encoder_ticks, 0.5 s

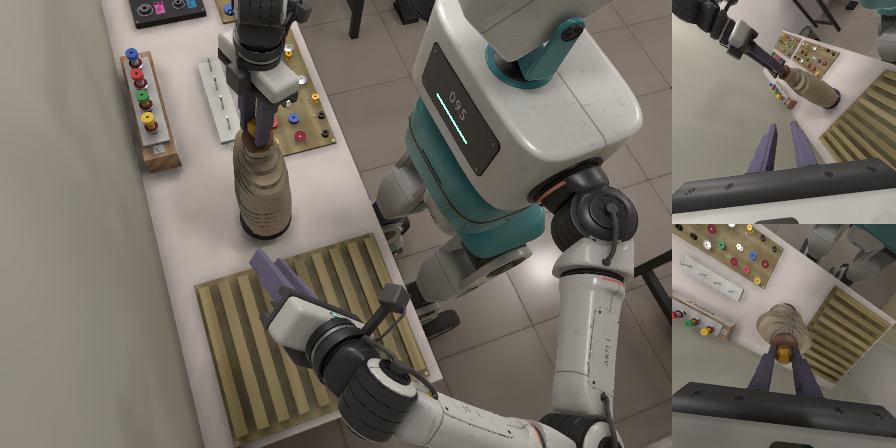R joints 118 37 -94 104 -70 93 -130, 434 -131 337, 11 4 -99, -32 95 0, 29. L joints 84 56 -59 95 -55 72 85, 499 125 404, 15 -82 -55, -62 35 -70, 25. Torso joints 364. Base. Camera 553 338 1057, -23 -33 -92, -92 39 8
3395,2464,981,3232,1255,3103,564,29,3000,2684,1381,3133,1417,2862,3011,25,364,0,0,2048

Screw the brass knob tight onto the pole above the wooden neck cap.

3464,2402,891,3204,1289,3101,1175,19,2998,2685,1380,3133,1418,2862,3009,25,365,0,0,2048
